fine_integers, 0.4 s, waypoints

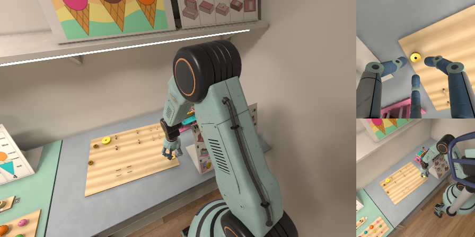R 406 50 66, 0 0 -100, 85 53 0, 39, tips 0 -27 147, 24 14 146, -24 14 146. Base. Camera 41 177 754, 63 -28 -72, -40 -91 0
40632,4969,6577,-15200,-27491,32,3869,0,-2698,14677,2391,1385,14638,-2356,1403,14615,0,0,0

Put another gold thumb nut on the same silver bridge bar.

40426,5042,2570,-15235,-27467,24,3882,0,-2742,14691,2415,1409,14606,-2410,1445,14618,-1,9,0
